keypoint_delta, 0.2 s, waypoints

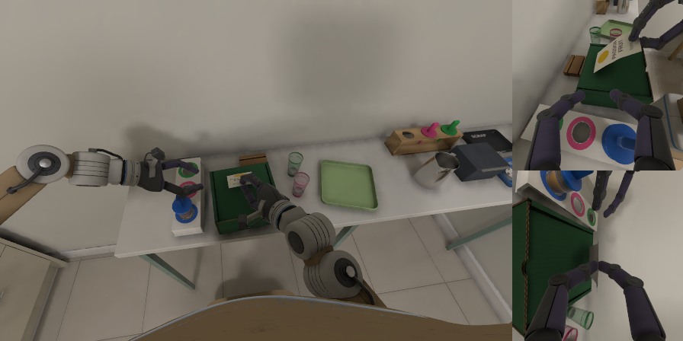R -30 491 310, -54 43 72, -9 -88 46, 0, tips 0 -6 145, 0 6 146. L -165 512 343, 75 59 30, 37 0 -93, 38, tips 0 27 146, 0 -27 147. Base. Head -8 54. Camera 1521, 0 81 59, 100 0 0

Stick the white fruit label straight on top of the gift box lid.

R503514507500503498500503499t500506497i500490496 L502500502497502503502501494t500497500i500502500 B500500500
